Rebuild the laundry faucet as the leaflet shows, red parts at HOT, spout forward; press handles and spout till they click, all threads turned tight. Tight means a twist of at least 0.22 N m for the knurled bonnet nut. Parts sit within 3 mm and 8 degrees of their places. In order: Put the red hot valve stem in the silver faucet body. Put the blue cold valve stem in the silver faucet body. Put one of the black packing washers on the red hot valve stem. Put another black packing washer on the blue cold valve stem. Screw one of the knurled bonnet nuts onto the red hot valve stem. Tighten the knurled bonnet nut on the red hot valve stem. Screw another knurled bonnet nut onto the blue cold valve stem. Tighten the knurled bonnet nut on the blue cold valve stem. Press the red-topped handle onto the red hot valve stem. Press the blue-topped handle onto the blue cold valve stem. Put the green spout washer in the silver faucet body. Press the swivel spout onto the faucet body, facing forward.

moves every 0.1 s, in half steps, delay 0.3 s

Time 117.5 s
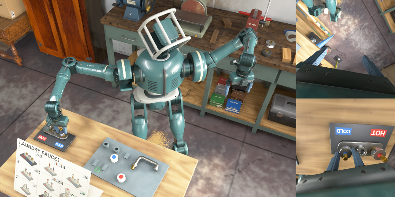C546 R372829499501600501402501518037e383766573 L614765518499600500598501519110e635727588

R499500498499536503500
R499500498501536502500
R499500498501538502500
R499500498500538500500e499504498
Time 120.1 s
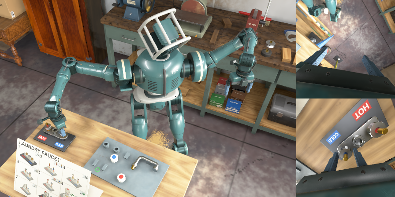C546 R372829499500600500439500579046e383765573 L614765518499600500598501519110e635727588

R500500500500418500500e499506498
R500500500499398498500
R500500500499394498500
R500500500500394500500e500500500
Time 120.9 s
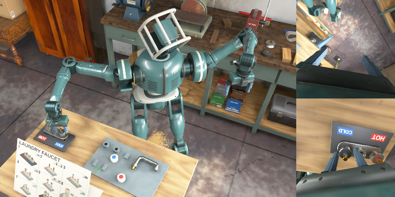C546 R372829498500600500400500492046e383766573 L614765518499600500598501519110e635727588

R500500500500400500500e500502500
R500500500500436500500
hold
hold
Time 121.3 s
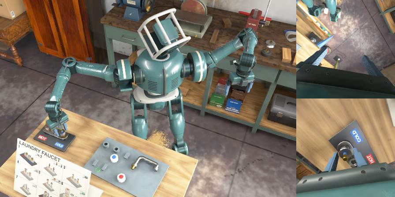C546 R372829498500600500435500424046e383766573 L614765518499600500598501519110e635727588

hold
R500482500
R500462500
R504440499500498500500
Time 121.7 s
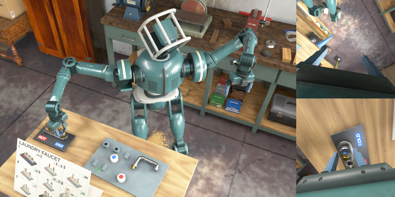C546 R372829498500600500450500413046e383766573 L614765518499600500598501519110e635727588

R512428491502494499500e498506494
R537446473502484499500
R563474453500474500506
R580494440500466500500
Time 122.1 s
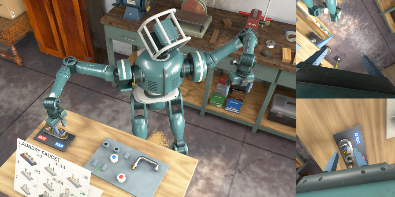C546 R373820498500600500451500413046e383765573 L614765518499600500598501519110e635727588

R585500436500464500500
R587506437499464498500
R587506437499464498500
R587508435499464498500
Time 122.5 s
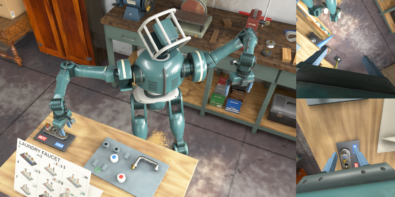C546 R386814488500600500469500405052e382766565 L614765518499600500598501519110e635727588

R587510435500464500500
R586512438500464500500
R586514438500464500500
R585514436499464498500
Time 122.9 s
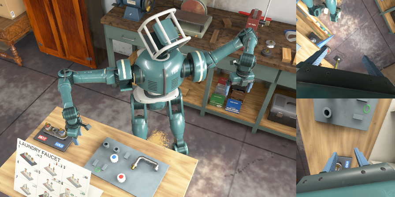C546 R405816474500600500496500400052e381767548 L614765518499600500598501519110e635727588

R585516436499464498500
R586516438499464498500
R587516437500464500500e545506415
R587516437498464501500
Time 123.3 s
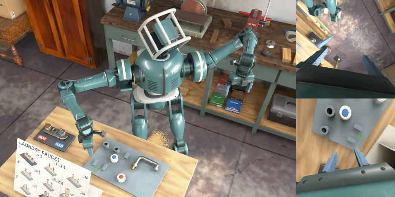C546 R423818461500600500522500403052e386770529 L614765518499600500598501519110e635727588

R585514436497464499500
R586516438499464498500
R584516438500464500500
R576518446500468500500
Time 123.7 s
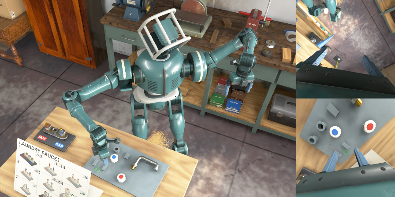C546 R442822447500600500548500412052e396772510 L614765518499600500598501519110e635727588

R560520456497474499500
R535522474497486499500
R513522489500494500500
R503518497
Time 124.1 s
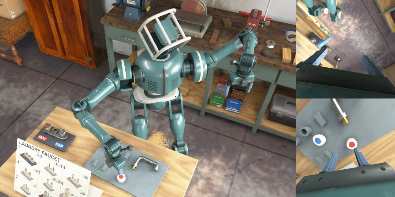C546 R459825435500600501568501427052e410774495 L614765518499600500598501519110e635727588

R502512499
R500506500
hold
hold
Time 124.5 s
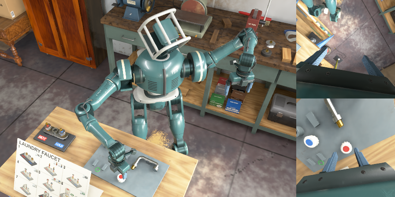C546 R462829433500600501571500430052e415776491 L614765518499600500598501519110e635727588

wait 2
R500512500
R502524499
R502532499
R502532499
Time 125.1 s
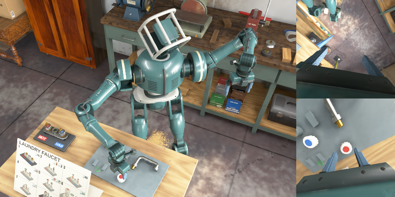C546 R462830433500600500571500430052e415776491 L614765518499600500598501519110e635727588

R500526500
R500520500
R500514500
R500510500
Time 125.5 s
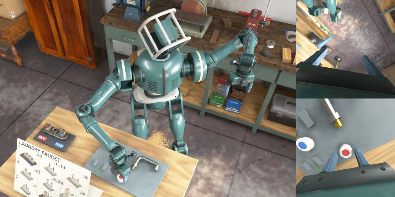C546 R462836433500600501571500430052e415779491 L614765518499600500598501519110e635727588

hold
hold
R500500500500500500460
R500500500500500500460
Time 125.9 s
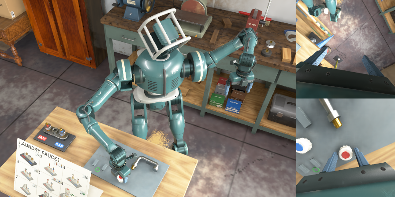C546 R462839432500600500571500430052e416780491 L614765518499600500598501519110e635727588

R500500500500500500460
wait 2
R500500500500500500460
R500500500500500500460
R500500500500500500490
R500500500500500500490
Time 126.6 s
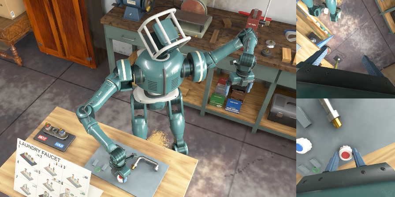C546 R462839432500600500571500430042e416780491 L614765518499600500598501519110e635727588

R500500500500500500490
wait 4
R500482500
R498462501
R494440502
R486434508
R467440521
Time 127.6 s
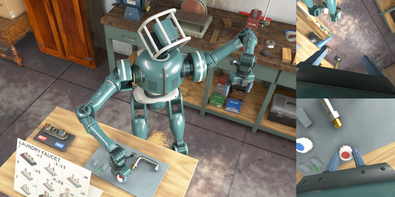C546 R462837432500600500571500430041e416780491 L614765518499600500598501519110e635727588

R446456538500500500500
R427472549
R415482558
R410486562
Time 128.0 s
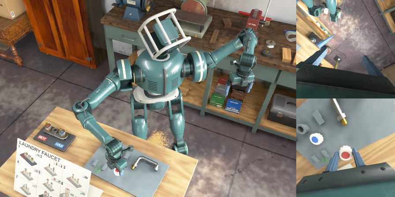C546 R457824436500600500571500430041e412775494 L614765518499600500598501519110e635727588

R410486562
R410486562
R410488562
R410488562
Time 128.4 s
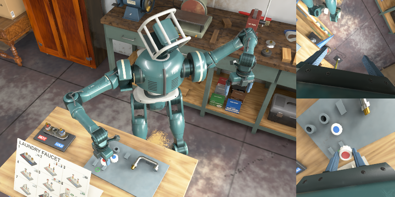C546 R439820448500600500571499430041e397773508 L614765518499600500598501519110e635727588

R410486562
R412486561
R411486559
R409486560
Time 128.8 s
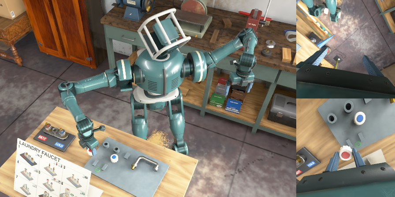C546 R420818461500600500571500430041e387770526 L614765518499600500598501519110e635727588

R410486562e487496580
R410488562
R409488560
R409490560
